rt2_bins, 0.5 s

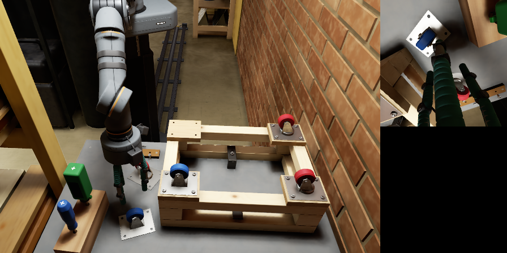R 698 -206 95, 10 -3 -99, -20 -98 1, 69. Base. Camera 1233 -269 775, -69 33 -65, 42 91 1

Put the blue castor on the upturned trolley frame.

0 156 129 130 118 99 139 116 128 128 128
